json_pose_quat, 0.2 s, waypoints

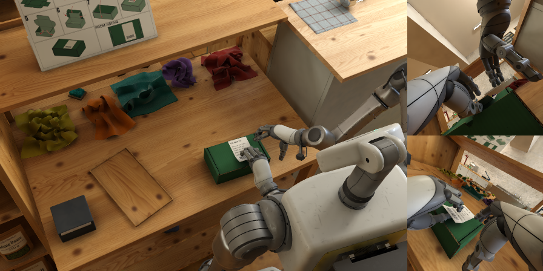R 517 -72 92, 14 23 -96, 82 51 24, 104, tips 9 -10 133, 25 110 136, 7 112 136, -12 113 131. L 501 13 96, 85 14 -50, -50 -6 -87, 16, tips 16 -33 135, 25 -65 135, 6 -65 135, -11 -66 131. Base. Camera -277 500 1433, 55 -21 -81, -29 -95 5
{"right": {"position": [0.517, -0.072, 0.092], "rotation": [0.008, 0.475, 0.870, 0.134], "gripper": 0.104, "thumb": [0.009, -0.010, 0.133], "index": [0.025, 0.110, 0.136], "middle": [0.007, 0.112, 0.136], "ring": [-0.012, 0.113, 0.131]}, "left": {"position": [0.501, 0.013, 0.096], "rotation": [0.386, -0.654, 0.568, -0.317], "gripper": 0.016, "thumb": [0.016, -0.033, 0.135], "index": [0.025, -0.065, 0.135], "middle": [0.006, -0.065, 0.135], "ring": [-0.011, -0.066, 0.131]}, "base": [0.000, 0.000, 0.000]}

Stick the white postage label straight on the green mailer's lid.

{"right": {"position": [0.517, -0.066, 0.092], "rotation": [0.008, 0.475, 0.870, 0.133], "index": [0.024, 0.112, 0.135], "middle": [0.007, 0.112, 0.135], "ring": [-0.011, 0.113, 0.131]}, "left": {"gripper": 0.015, "thumb": [0.016, -0.034, 0.135], "ring": [-0.011, -0.065, 0.131]}}
